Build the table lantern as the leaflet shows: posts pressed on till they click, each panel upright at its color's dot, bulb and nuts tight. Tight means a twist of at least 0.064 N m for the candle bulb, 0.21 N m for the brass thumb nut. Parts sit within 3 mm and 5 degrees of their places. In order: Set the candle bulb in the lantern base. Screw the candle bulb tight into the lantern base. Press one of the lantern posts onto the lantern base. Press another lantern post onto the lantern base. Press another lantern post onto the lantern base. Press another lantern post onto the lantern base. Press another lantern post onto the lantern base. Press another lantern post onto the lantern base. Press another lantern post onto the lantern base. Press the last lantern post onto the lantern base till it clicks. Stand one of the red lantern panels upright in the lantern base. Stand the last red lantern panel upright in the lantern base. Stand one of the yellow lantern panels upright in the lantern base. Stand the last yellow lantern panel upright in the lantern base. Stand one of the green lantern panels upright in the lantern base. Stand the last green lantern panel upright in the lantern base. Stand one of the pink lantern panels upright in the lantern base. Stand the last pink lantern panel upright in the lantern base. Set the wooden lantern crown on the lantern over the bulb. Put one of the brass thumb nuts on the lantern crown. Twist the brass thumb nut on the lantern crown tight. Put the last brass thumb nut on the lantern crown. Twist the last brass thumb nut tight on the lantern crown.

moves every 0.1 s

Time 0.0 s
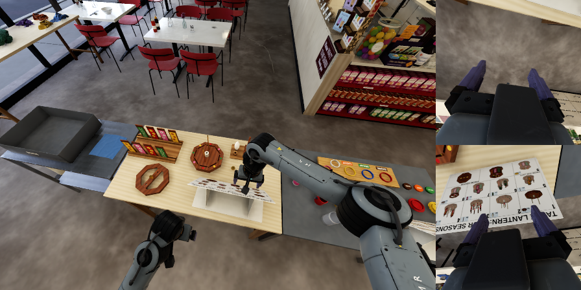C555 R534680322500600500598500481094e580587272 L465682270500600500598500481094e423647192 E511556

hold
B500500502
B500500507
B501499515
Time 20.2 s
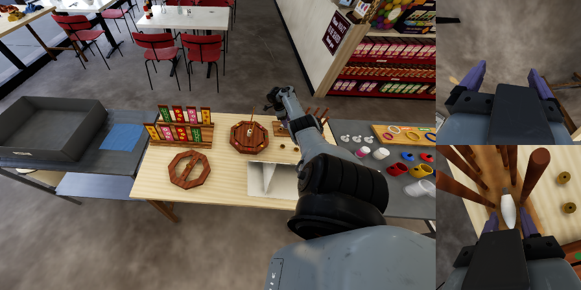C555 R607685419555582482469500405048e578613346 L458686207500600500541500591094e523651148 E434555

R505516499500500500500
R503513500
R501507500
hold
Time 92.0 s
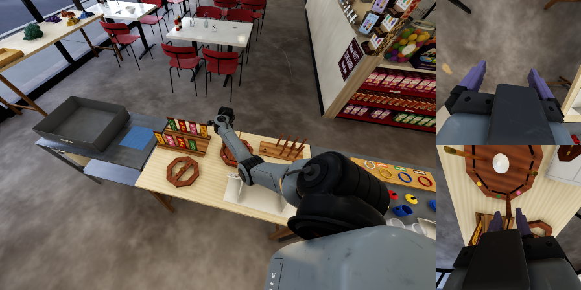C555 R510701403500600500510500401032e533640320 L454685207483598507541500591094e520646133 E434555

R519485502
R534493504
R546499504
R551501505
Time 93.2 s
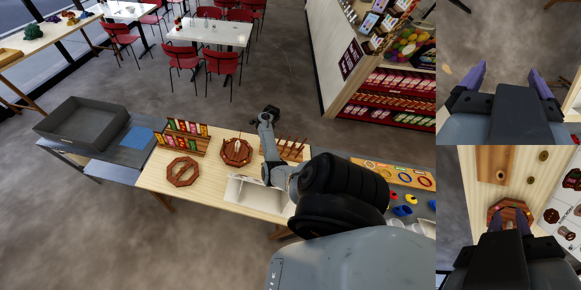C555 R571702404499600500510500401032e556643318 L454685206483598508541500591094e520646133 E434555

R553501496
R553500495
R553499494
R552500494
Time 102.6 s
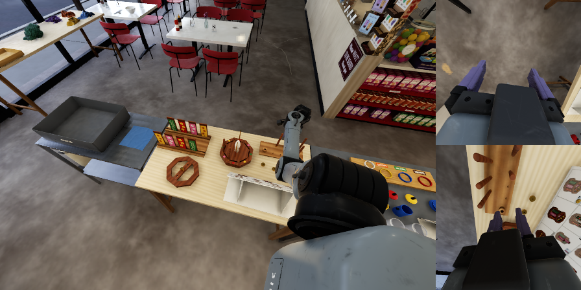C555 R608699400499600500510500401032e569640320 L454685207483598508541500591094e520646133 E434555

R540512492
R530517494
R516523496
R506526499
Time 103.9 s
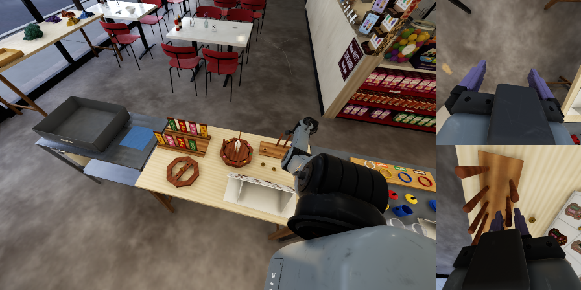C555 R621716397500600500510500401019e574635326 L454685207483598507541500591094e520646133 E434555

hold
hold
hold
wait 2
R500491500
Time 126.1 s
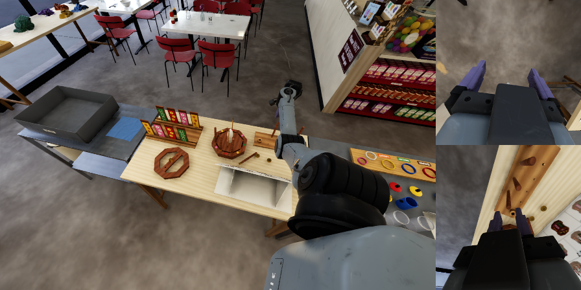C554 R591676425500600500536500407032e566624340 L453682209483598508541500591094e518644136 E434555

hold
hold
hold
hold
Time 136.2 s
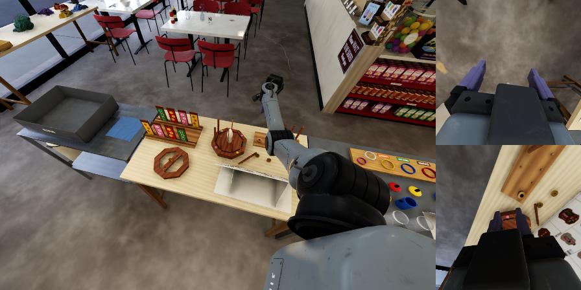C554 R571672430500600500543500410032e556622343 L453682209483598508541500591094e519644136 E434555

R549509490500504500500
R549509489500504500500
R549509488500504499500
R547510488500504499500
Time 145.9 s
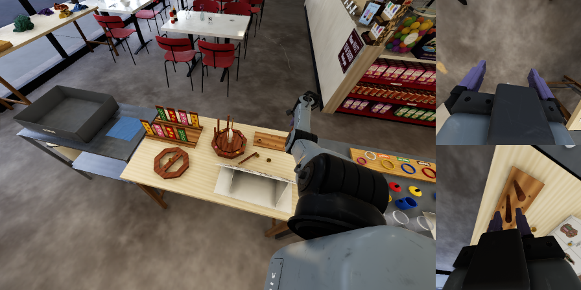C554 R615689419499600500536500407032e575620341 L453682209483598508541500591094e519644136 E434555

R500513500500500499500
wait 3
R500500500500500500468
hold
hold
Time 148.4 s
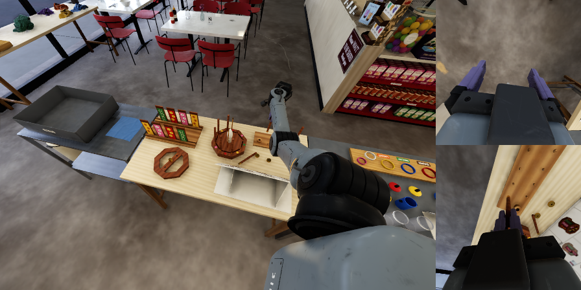C554 R579680429500600500536500407012e559623342 L453682209483598507541500591094e518644136 E434555

R448495503
R448496501
R448497501
R448497500
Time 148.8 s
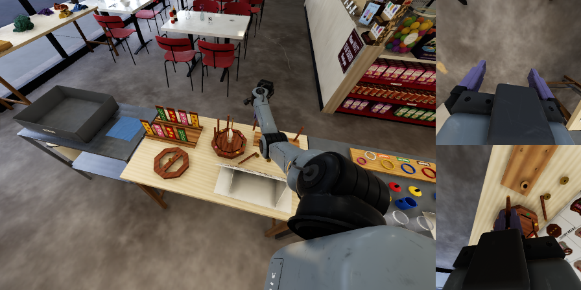C554 R555678430500600500536500407012e550624342 L453682209483598507541500591094e518644136 E434555

R449497499
R454497499
R462499500
R476504500
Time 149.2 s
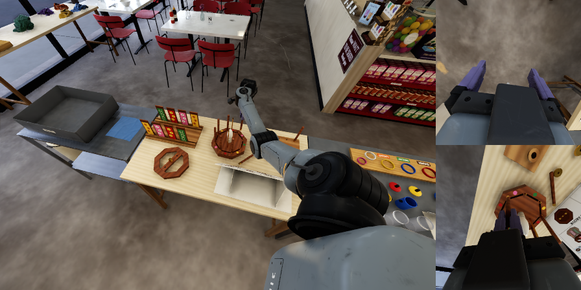C554 R535677430500600500536500407012e541623342 L453682209483598507541500591094e518644136 E434555

R489508500
R497506499
hold
hold
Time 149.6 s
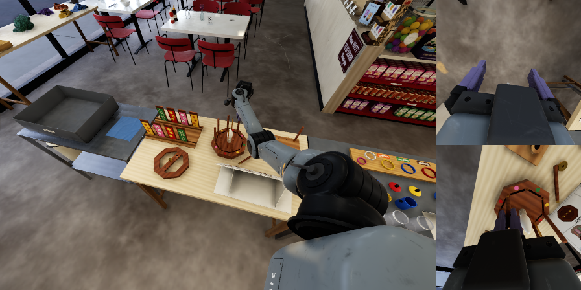C554 R532679430500600500536500407012e539623342 L453682209483598507541500591094e518644136 E434555

hold
hold
hold
R501500501
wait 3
R500501500
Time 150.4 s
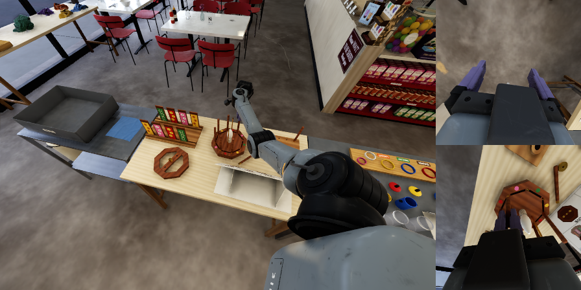C554 R532679430500600500536500407012e540622342 L453682209483598507541500591094e518644136 E434555

R499504500
R499507500
R500509500
R500512500
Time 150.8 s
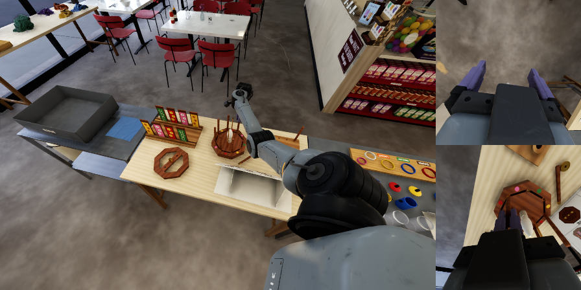C554 R532682430500600500536500407012e539622342 L453682209483598507541500591094e518644136 E434555

R500513500
R500509500
hold
hold
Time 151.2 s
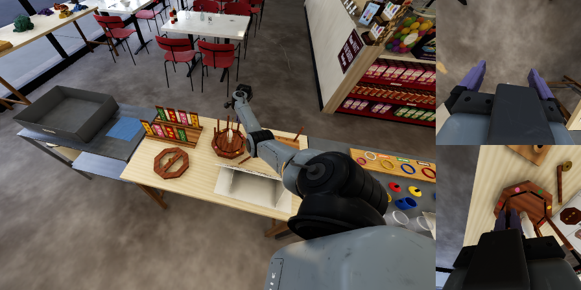C554 R532684430500600500536500407012e538622343 L453682209483598508541500591094e518644136 E434555

R500502499
R500499499
hold
hold
hold
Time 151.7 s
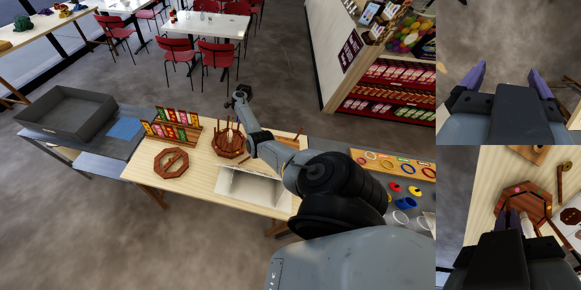C554 R532684430500600500536500407012e538622342 L453682209483598507541500591094e518644136 E434555

R500498500
R500498500500500500520
hold
hold
hold
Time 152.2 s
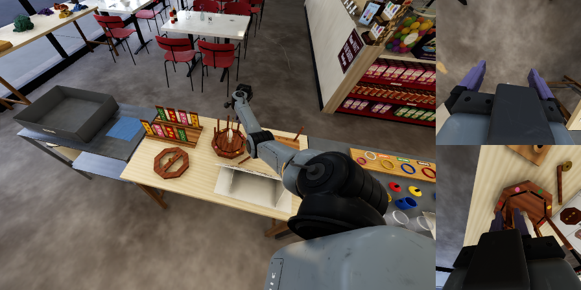C554 R532683430500600500536500407031e538622342 L453682209483598508541500591094e518644136 E434555

R500500500
R500501500
hold
hold
R500489500
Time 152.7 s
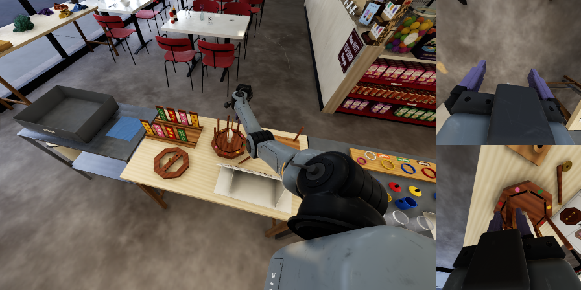C554 R532684430500600500536500407032e538622342 L453682209483598507541500591094e518644136 E434555

R500479500
R501475501
R504476500
R515485501499496500500
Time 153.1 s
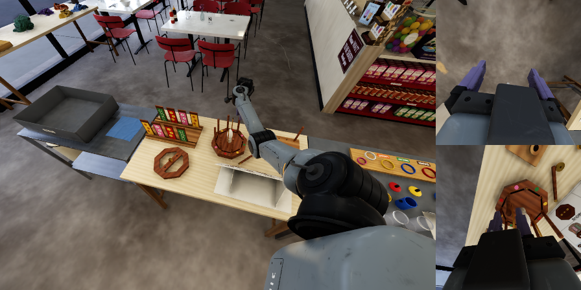C554 R533673430500600501536500407032e541622343 L453682209483598507541500591094e518644136 E434555

R527496502499491500500
R534503503500486500500
R537505503500483500500
R537506502500482500500
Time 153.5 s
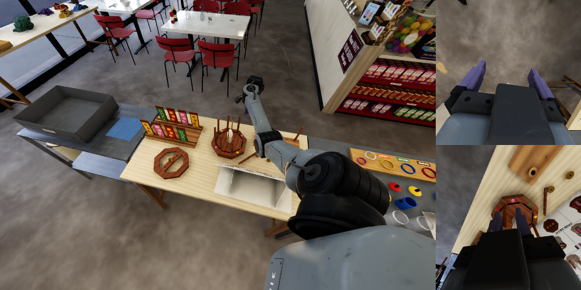C554 R547673431500600500554500416032e547623343 L453682209483598507541500591094e518644136 E434555

R537507502500481500500
R538506501500481500500
R538505501500482500500
R539505500500482500500
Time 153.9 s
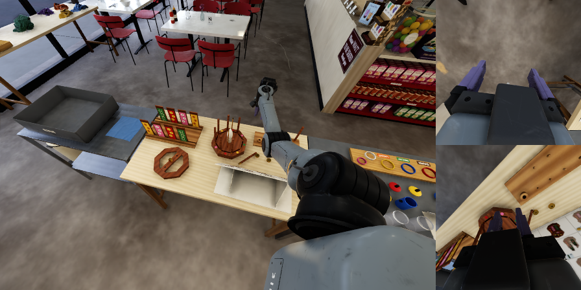C554 R564676432500600500575500434032e554623342 L453682209483598508541500591094e519644136 E434555

R538504498500482500500
R538501497500482500500
R538500496500482500500
R538499495500482499500
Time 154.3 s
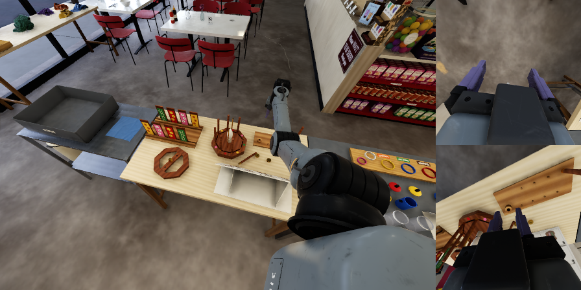C554 R581677430499600500591500458032e562623342 L453682209483598508541500591094e519644136 E434555

R538498493500482499500
R537496492500482500500
R537495491500482500500
R537495490500482500500
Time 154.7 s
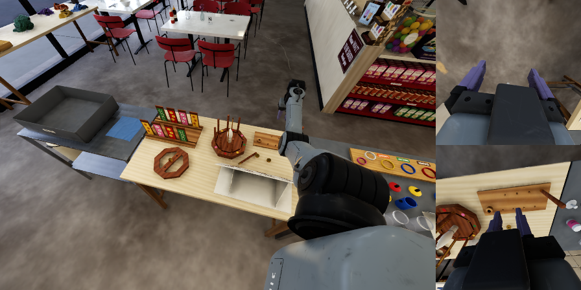C554 R597675427500600500599500485032e570622340 L453682209483598508541500591094e519644136 E434555

R536495489500482500500
R536495488500482500500
R536497488500482500500
R536500488500482499500
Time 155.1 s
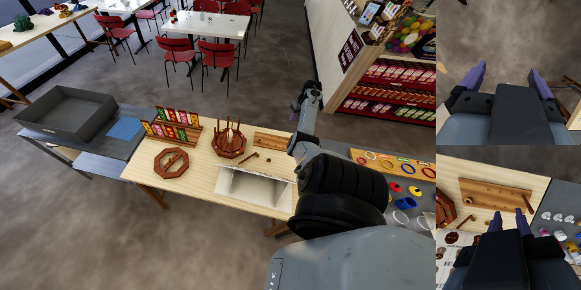C554 R614673421500600500599500514032e578621339 L453682209483598508541500591094e519644136 E434555

R535504488500482499500
R530510489500486500500
R522517492500491500500
R512525496
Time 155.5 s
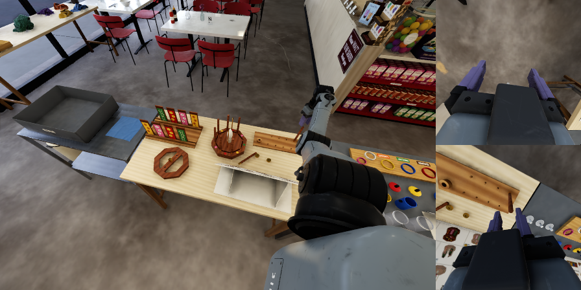C554 R627678417500600500594500535032e585618337 L453682209483598508541500591094e519644136 E434555

R504529498
R501527499
R500522500
R500513501
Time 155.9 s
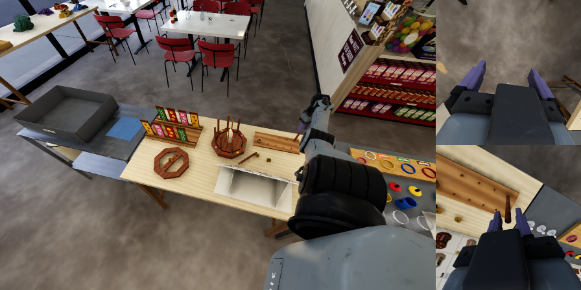C554 R628690416500600500594500535032e587616338 L453682209483598507541500591094e518644136 E434555

hold
hold
hold
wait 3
R499500500
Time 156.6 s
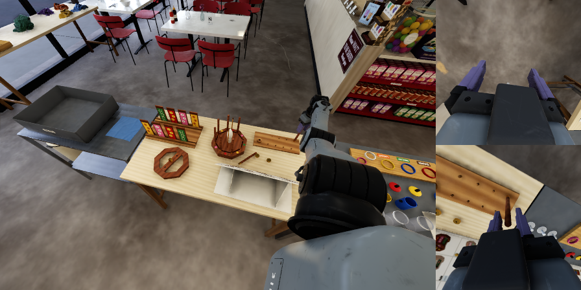C554 R628691416500600500594500535032e587615339 L453682209483598507541500591094e518644136 E434555

hold
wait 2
R500500500500500500468
hold
hold
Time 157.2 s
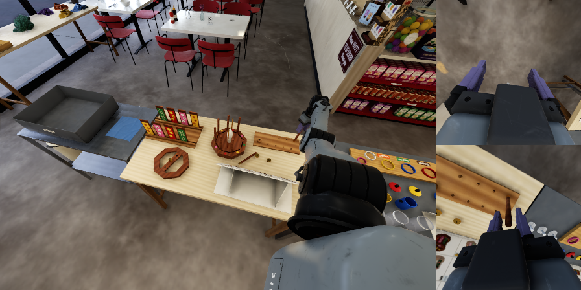C554 R628691416500600500594500535025e587616338 L453682209483598507541500591094e518644136 E434555

hold
hold
hold
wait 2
R500493500
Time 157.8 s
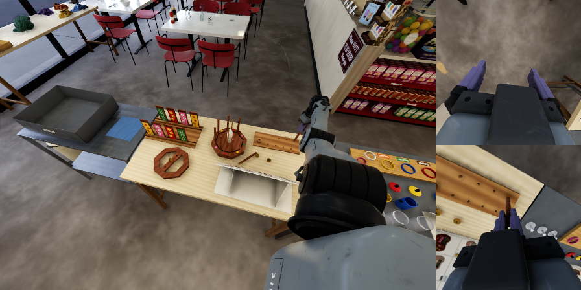C554 R628691416500600500594500535012e587616338 L453682209483598507541500591094e518644136 E434555

R500485500500499500500
R500480497500496500500
R499478493500493500500
R498477485500490501500
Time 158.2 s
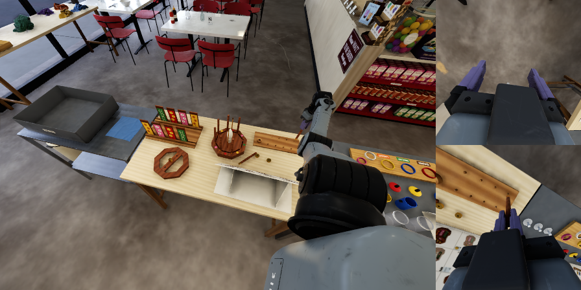C554 R628682415501600500591499541012e585620335 L453682209483598507541500591094e518644136 E434555

R497478478499488501500
R497483478499490500500
R498488483499493500500
R499494491
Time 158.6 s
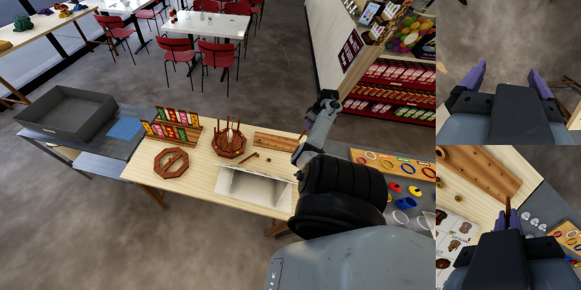C554 R626674406500600500584500554012e581628330 L453682209483598507541500591094e518644136 E434555

R500499498500499500500
hold
R500500500
B501500500
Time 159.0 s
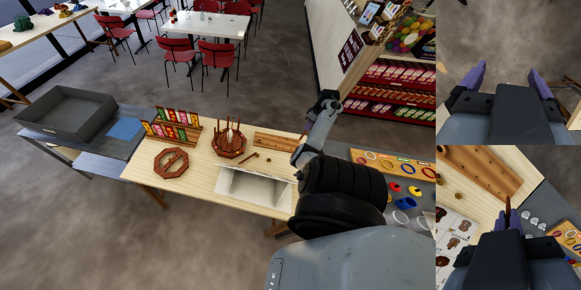C554 R626674405500600500584500554012e581628329 L453682209483598507541500591094e518644136 E434555

B504501499
B511503498
B520505496
B529508494
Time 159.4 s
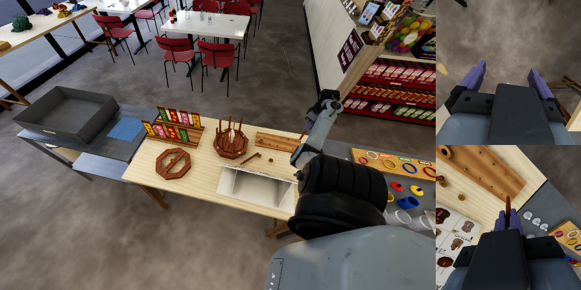C555 R624677402500600500584500555012e580632326 L452686205483598507541500591094e519647132 E434555

B536510492
B543511491
B549512490
B554514489
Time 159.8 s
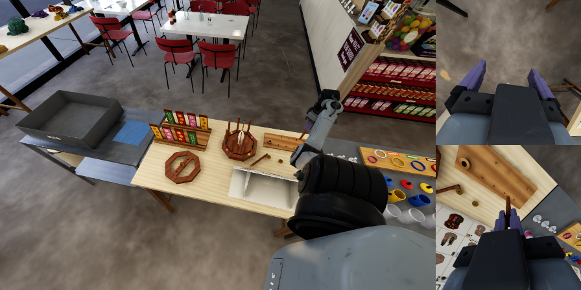C555 R626678401500600500584500554012e582633325 L451687207483598508542500591094e519648132 E434555

B558515487
B562515487
B564516486
B566517486
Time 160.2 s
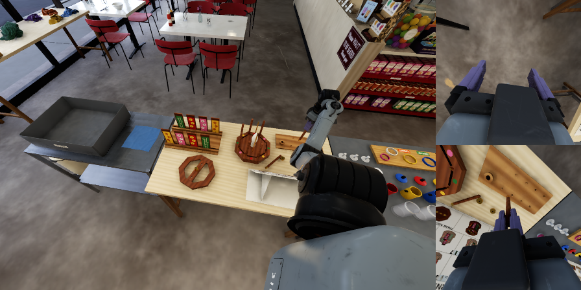C555 R624678402500600500584500555012e582632325 L452686205483598507541500591094e522647131 E434555

B566517486
B566517486
B564516486
B561515487
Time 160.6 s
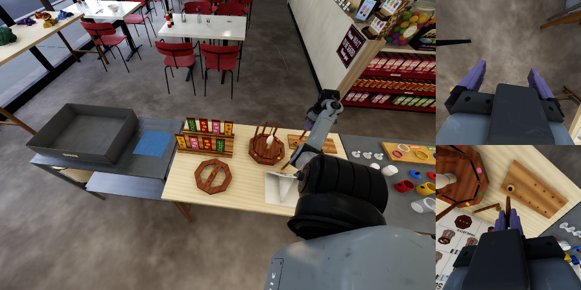C555 R625678403500600500584500555012e583632326 L453686206483598507541500591094e523648132 E434555

B558515488
B554514489
B548512490
B541510491
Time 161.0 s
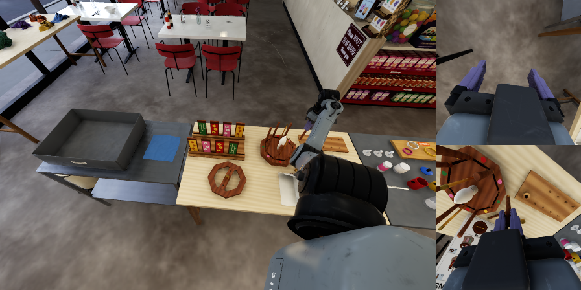C556 R628680402500600500584500555012e585634325 L456688205483598507541500591094e525650131 E434555

B535509492
B528507494
B519505496
B511503498
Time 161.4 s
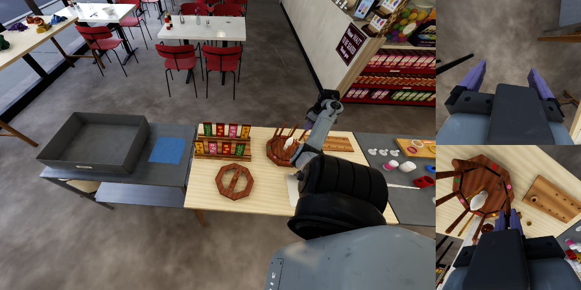C555 R627675404500600500583500556012e584629327 L458683205483598507540500592094e525644133 E434555

hold
hold
R504503495500497500500
R505507491500495500500
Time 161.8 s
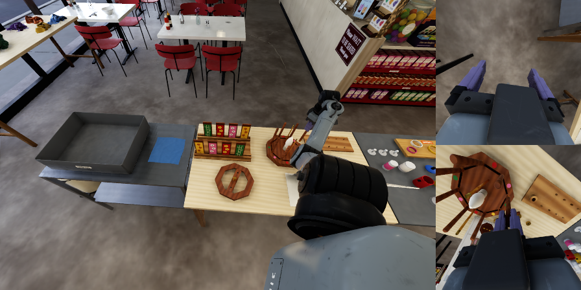C555 R629679400500600500582500557012e583633325 L456687205483598507541500591094e521648132 E434555

R503511492
R502511496500499500500
R501506499500499500500
R501502500
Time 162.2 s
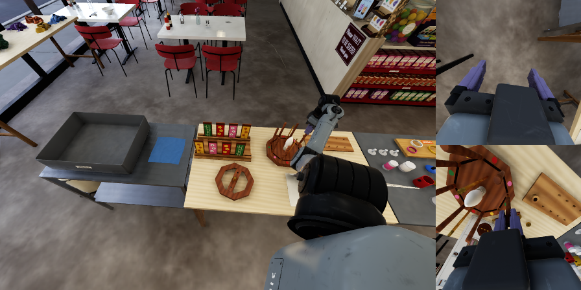C555 R630683399500600500581500559012e583634323 L456687205483598507541500591094e521648132 E434555

hold
hold
R499501500
R498504501
R499508500
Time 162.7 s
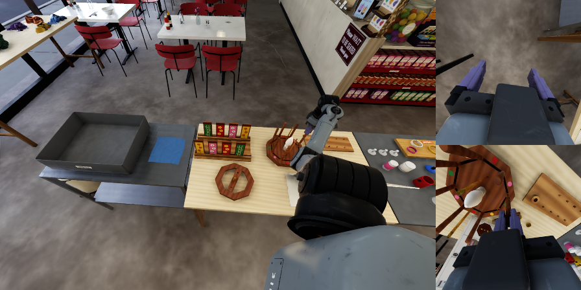C555 R629684399500600500581500559012e583634323 L456687205483598507541500591094e521648132 E434555

R500509500
R500512500
R500513500
R500509500
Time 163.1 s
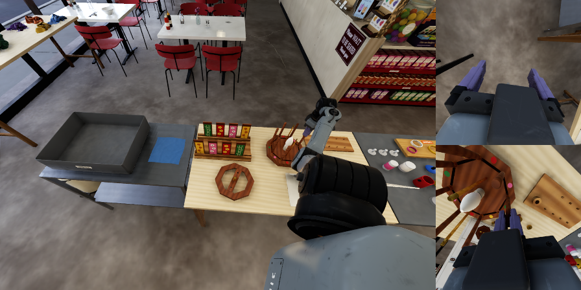C555 R630688399500600500581500559012e584634322 L456687205483598507541500591094e521648132 E434555

hold
hold
R499502499
R500499499
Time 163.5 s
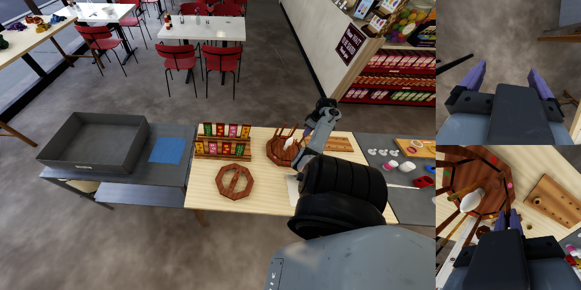C555 R630688399500600500581500559012e584635322 L456687205483598507541500591094e521648132 E434555

R500498500
hold
hold
R500498500500500500517
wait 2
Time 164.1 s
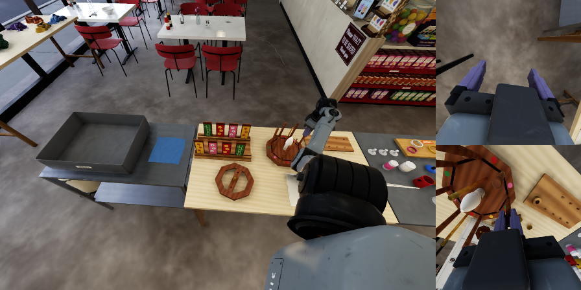C555 R629688399500600500581500559012e584635322 L456687205483598507541500591094e521648132 E434555

hold
hold
R500500500
hold
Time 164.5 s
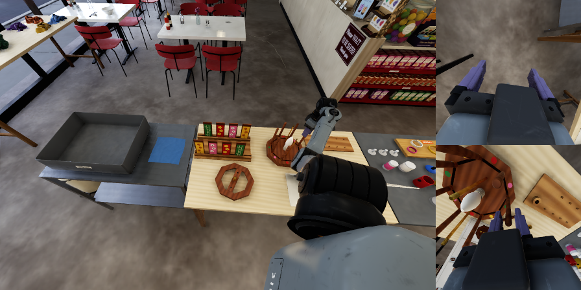C555 R630688399500600500581500559029e584635322 L456687205483598507541500591094e521648132 E434555

hold
hold
R500490500
R500480500
R500476501
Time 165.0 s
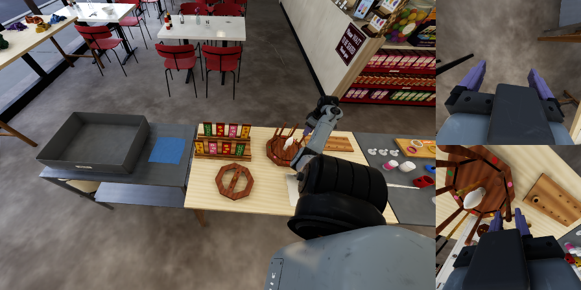C555 R630683399500600500581500559029e583634323 L456687205483598507541500591094e521648132 E434555

R500478500
R500487500
R500496500
hold
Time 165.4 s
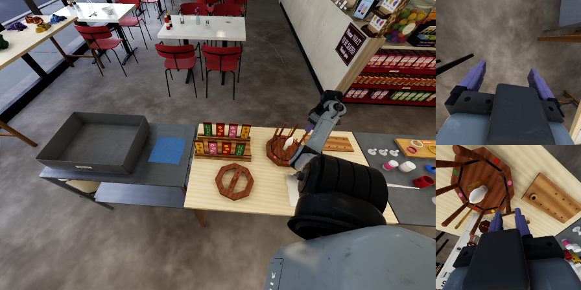C555 R630677399500600500581500559029e582634324 L456687205483598507541500591094e521648132 E434555

hold
R500498500 L500498500
R500491500e500491500 L500491500e500491500
R500483500e500482500 L500483500e500482500
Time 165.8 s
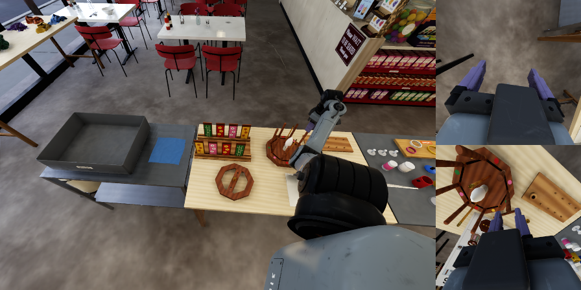C555 R627675400500600500580500559029e580634325 L454685205483598507541500591094e520648133 E434555

R500477501e500478500 L500478501e500479501
R500476500e499479501 L500476500e500480501
R500477500e499479501 L500476500e500480501
R500482500e500480500 L500482500e500480500
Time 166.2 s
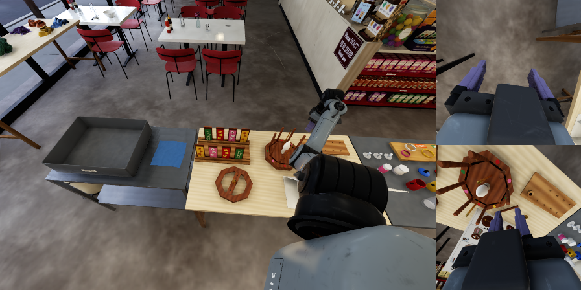C555 R629675399500600500581500559029e582634325 L456684205483598508541500591094e521648132 E434555

R500490500e501484498 L500490500e500483498
hold
hold
hold
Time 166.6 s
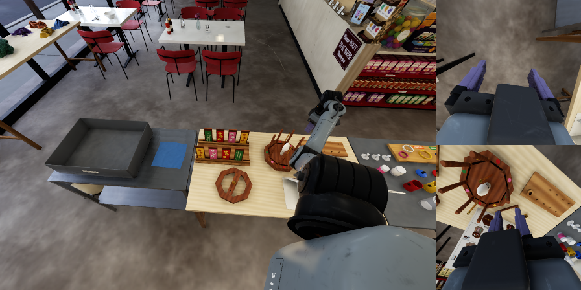C555 R629677402500600500580500559029e582633327 L456686207483598507541500591094e522647134 E434555

L500499500
R500499500
B499499500
B492497500
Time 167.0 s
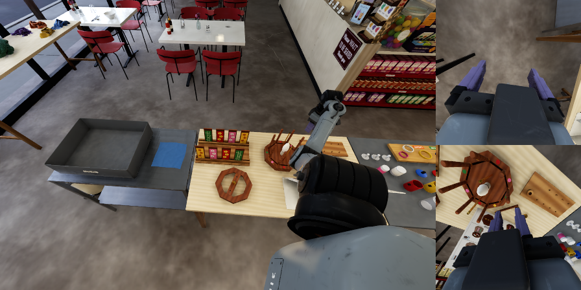C555 R629676402500600500580500559029e582633327 L456686207483598507541500591094e522647134 E434555

B482494500
B473491500
B465487500
B457485500
